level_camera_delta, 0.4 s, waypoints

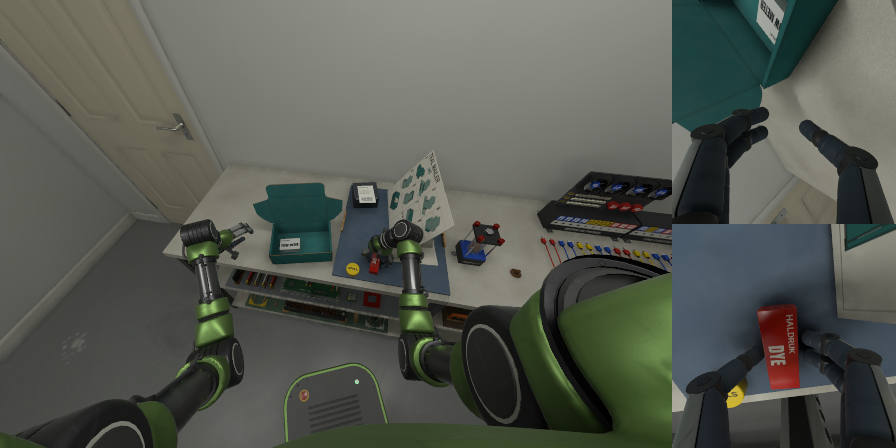R 164 813 441, 0 100 0, 96 0 -27, 40, tips 0 -29 145, 12 28 146, -12 28 147. L -354 713 503, 35 63 69, -62 71 -33, 33, tips 0 26 146, 12 -25 147, -12 -25 146. Base. Head -12 52. Camera 843, 0 79 61, 100 0 0

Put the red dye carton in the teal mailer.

R500503500500500500488t500504500i500495500m500494500 L500500500500500500501t500500500i500500500m500500500 B500500500 E501500
